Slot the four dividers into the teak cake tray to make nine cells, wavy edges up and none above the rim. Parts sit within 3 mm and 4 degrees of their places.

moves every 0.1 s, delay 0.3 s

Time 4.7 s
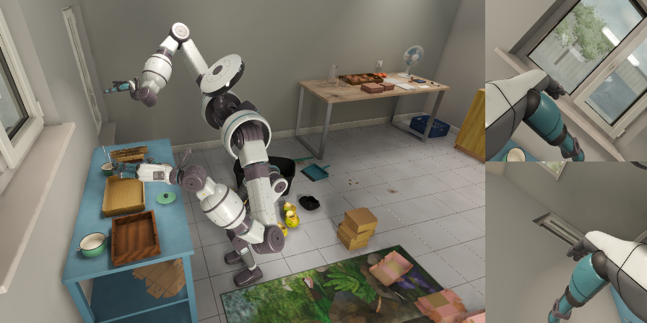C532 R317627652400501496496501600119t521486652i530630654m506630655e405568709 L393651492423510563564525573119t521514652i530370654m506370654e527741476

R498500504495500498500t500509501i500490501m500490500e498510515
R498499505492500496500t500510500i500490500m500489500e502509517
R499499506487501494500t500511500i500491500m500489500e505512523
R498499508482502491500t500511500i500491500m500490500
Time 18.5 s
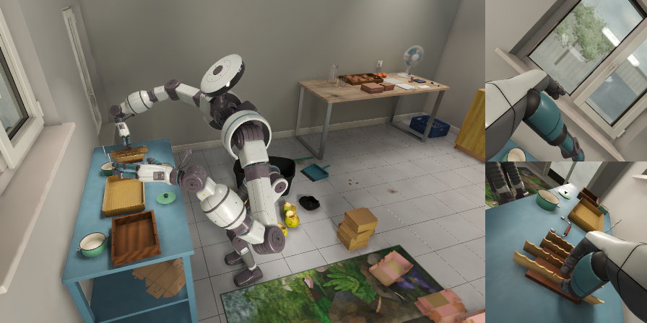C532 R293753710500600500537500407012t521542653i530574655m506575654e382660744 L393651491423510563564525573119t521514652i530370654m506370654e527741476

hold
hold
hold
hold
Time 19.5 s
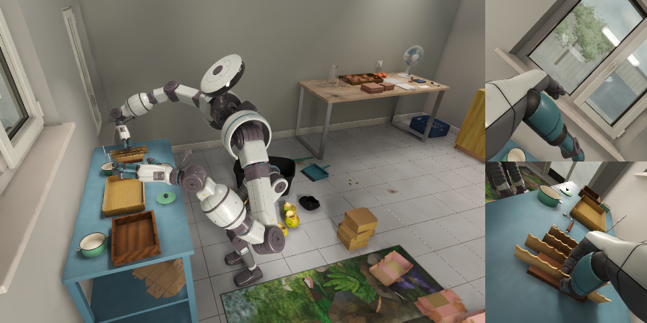C532 R293757710500600500537500407006t521545653i530571655m506572654e380662743 L393651491423510563564525573119t521514652i530370654m506370654e527741476

Rt501509497i500492497m500498499
Rt502518493i499487495m500496497
Rt503524490i499483493m500494496
Rt503522491m501493496
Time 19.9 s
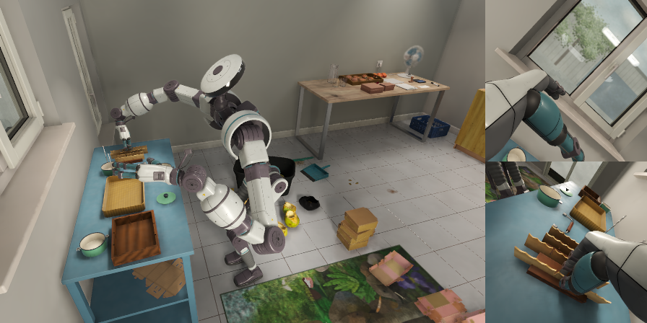C532 R293757710500600500537500407001t521547654i530568656m506568655e381662743 L393651491423510563564525573119t521514652i530370654m506370654e527741476

R500500500i499482493
hold
hold
Rt505521492i501487495
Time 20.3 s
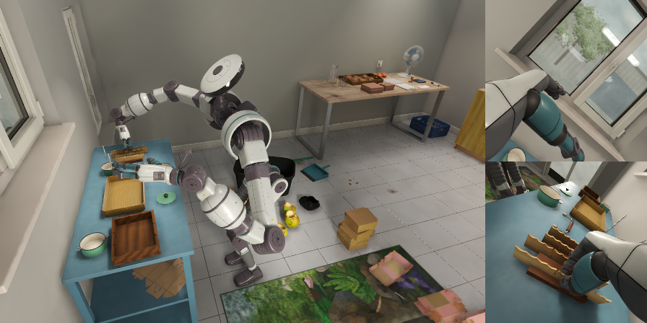C532 R293757710500600500537500407000t521550653i530567655m506568654e380662743 L393651491423510563564525573119t521514652i530370654m506370654e527741476

hold
Rt506521492m500493497
hold
hold
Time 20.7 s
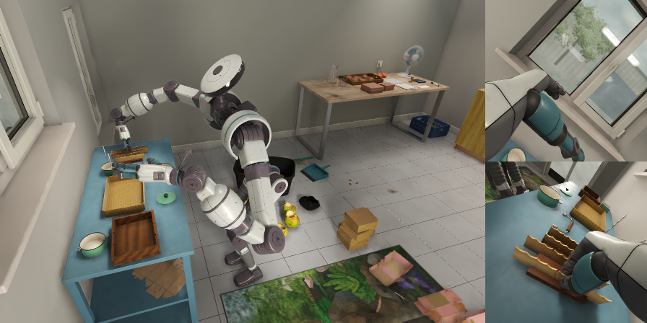C532 R293757710500600500537500407000t521549653i529567655m506567654e380662743 L393651491423510563564525573119t521514652i530370654m506370654e527741476

hold
hold
hold
hold
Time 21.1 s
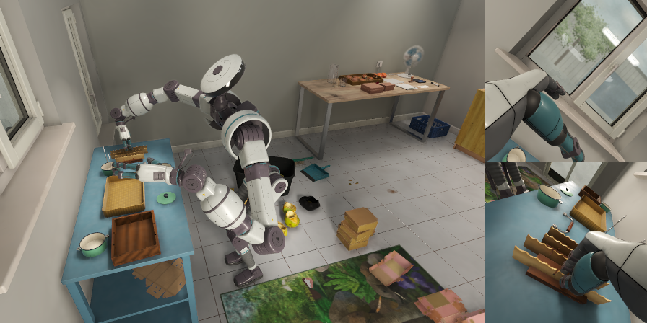C532 R293757710500600500537500407000t522549653i530567655m506567654e380662743 L393651491423510563564525573119t521514652i530370654m506370654e527741476

R500498500
R500495500
R500486500
R500478500
R501469499
R502465497
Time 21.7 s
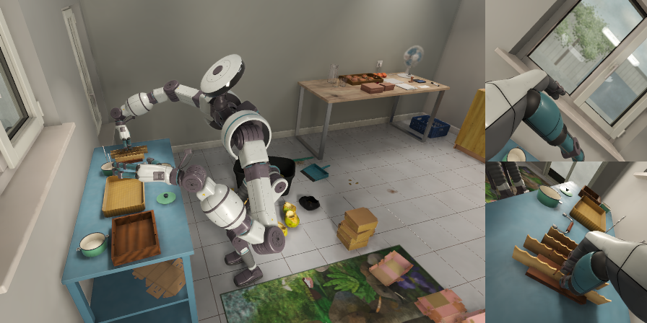C532 R293757710500600500537500407000t522549653i530567655m506567654e381661743 L393651491423510563564525573119t521514652i530370654m506370654e527741476

R508465493499499502500
R516470488498497503500
R527476479498494505500
R536481470497492507500
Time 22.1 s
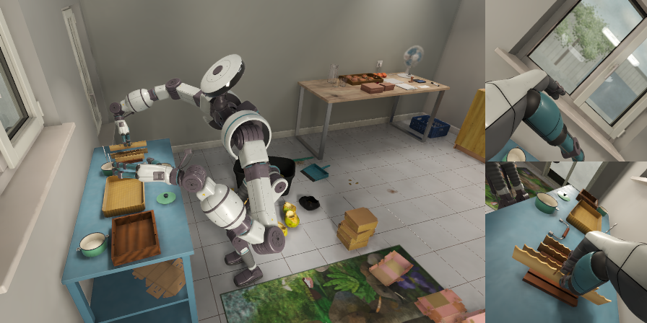C532 R293745709500600500537501407000t522549653i530567655m506567654e384658746 L393651491423510563564525573119t521514652i530370654m506370654e527741476

R544484461497490509500
R548484454497488509500
R548485450497487509500
R545486447498487509500
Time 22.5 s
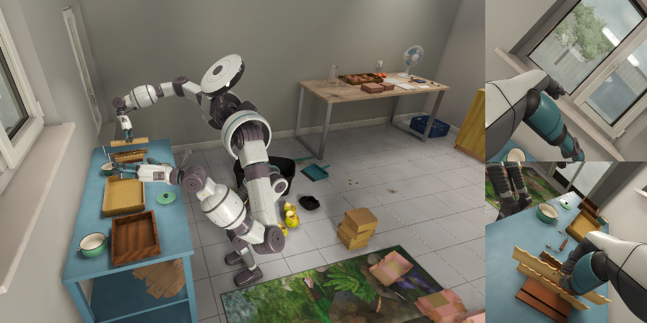C532 R301736703494600499542501409000t522549653i530567655m506567654e395657755 L393651491423510564564525573119t521514652i530370654m506370654e527741476

R542489445499487507500
R539492444500487505500
R535496443500487503500e487493492 Le500500500
R531498442501487502500e477489486
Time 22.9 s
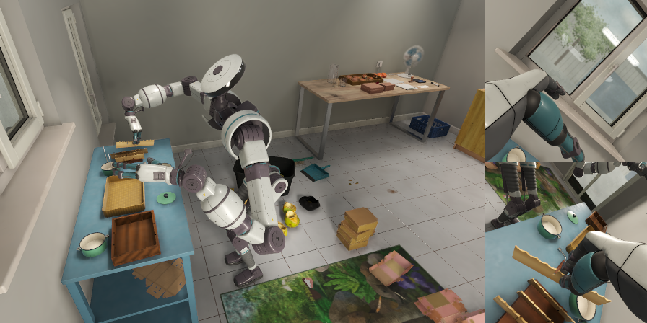C532 R321729682479598493557507418000t522549653i530567655m506567654e407659763 L393651491423510564564525573119t521514652i530370654m506370654e527741476

R529499440502487501500e468486479
R528501438503487500500
R525501440503488500500
R523500439502487500500
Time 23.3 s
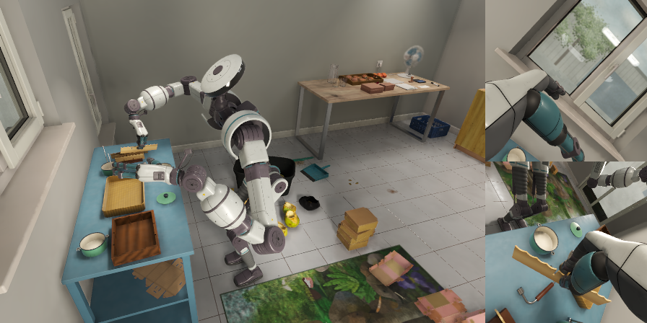C532 R336726660474596491570512430000t522549653i530567655m506567654e403657761 L393651491423510563564525573119t521514652i530370654m506370654e527741476

R521500439502487500500e455484458
R519500438502488500500e455482451
R517499437503488501500e455480446
R517501438503487501500e457486442
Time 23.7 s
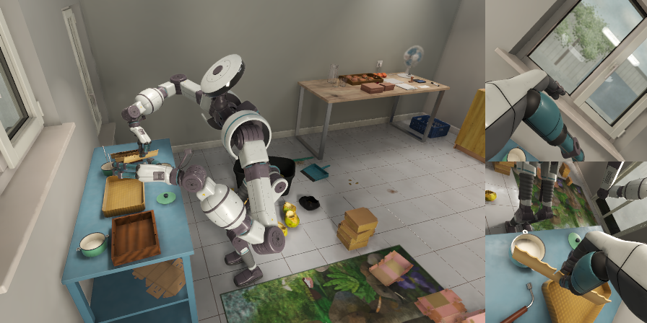C532 R345726639474596491580516442000t522549653i530567655m506567654e387651749 L393651491423510563564525573119t521514652i530370654m506370654e527741476

R515498437502487501500e460486437
R516500438502488501500e464490436
R514500437502488501500e467491431
R514500437502487501500e471493428
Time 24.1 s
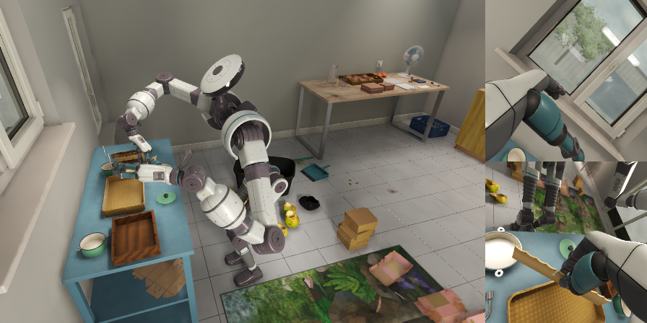C532 R353726614475596492588519457000t522549653i530567655m506567654e369644727 L393651491423510563564525573119t521514652i530370654m506370654e527741476

R513500437502487501500e476494426
R514500437503488501500e481494425
R514500437503488501500e485497425
R514499437502488500500e490498426
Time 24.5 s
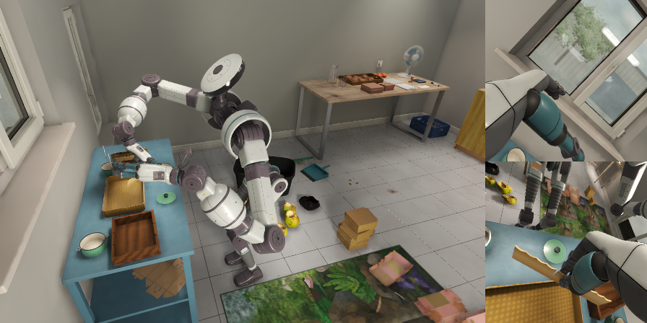C532 R359726585476597491595522477000t522549653i530567655m506567654e355640699 L393651491423510563564525573119t521514652i530370654m506370654e527741476

R514503438503488499500e495503426
R514505438503487498500 Le500501501
R515508437504487496500
R516514439505488494500
